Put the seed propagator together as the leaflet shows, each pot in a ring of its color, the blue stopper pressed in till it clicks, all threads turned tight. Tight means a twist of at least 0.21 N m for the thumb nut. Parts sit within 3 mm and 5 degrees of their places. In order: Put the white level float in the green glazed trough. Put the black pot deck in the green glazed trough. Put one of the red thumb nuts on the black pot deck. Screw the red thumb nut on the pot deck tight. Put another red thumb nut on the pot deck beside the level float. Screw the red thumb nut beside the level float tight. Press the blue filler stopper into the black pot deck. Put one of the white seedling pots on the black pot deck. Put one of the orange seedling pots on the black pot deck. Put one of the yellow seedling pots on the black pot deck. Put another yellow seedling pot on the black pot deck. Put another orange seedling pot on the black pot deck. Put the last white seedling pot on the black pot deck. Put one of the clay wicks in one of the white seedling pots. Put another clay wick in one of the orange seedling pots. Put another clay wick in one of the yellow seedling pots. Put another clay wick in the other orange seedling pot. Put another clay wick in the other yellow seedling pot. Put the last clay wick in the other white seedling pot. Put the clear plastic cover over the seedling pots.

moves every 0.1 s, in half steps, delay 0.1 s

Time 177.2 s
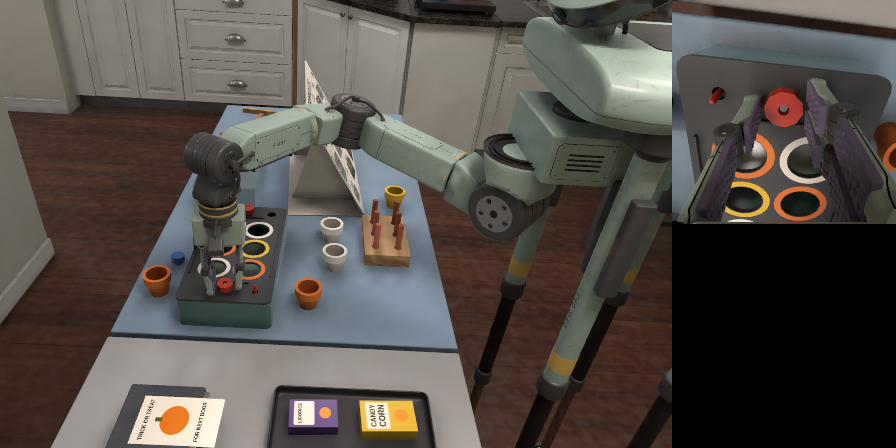C534 R455652437500600500402500482035e511602507

R500500500500394500500
R500500500500392500500
R500500500500392500500
R500500500500392500500
R500500500500394500500
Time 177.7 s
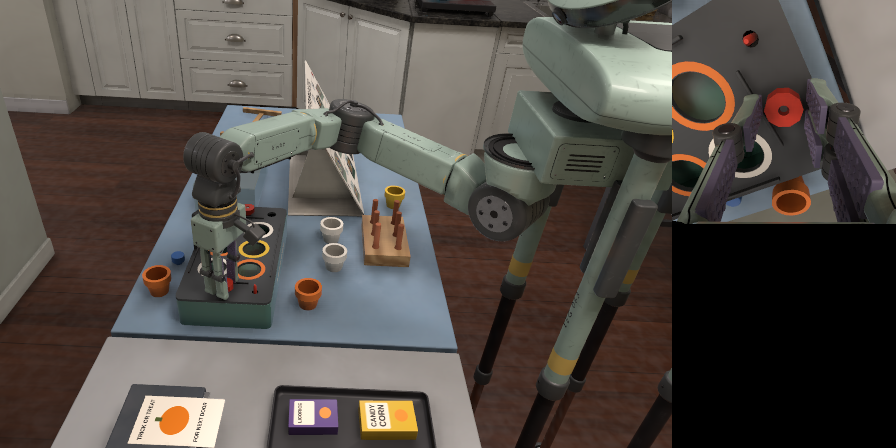C534 R455652436500600500463500407035e510605507

R500500500500392502500
R500500500500400502485
R500500500500438500500
R500500500500488500500
R500500500500542500500
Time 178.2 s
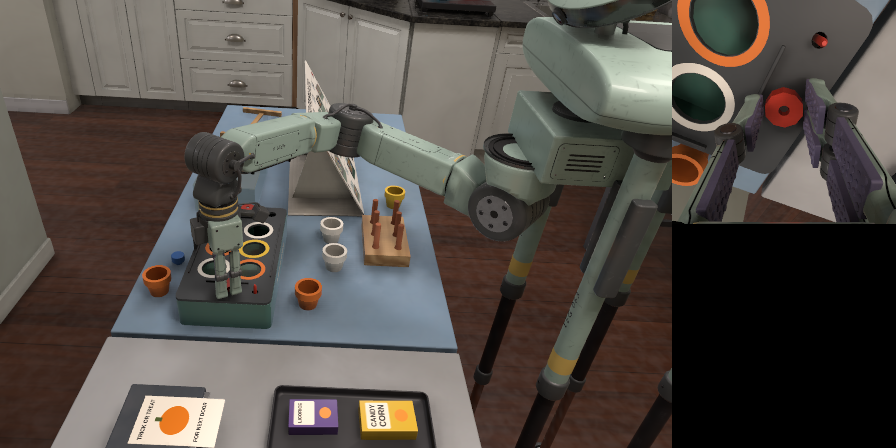C534 R455652436500600500547500412030e510607507

R500500500500586500500e500498500
R500500500500604500500
R500500500500606500500
R500500500500608500504
R500500498500608500500
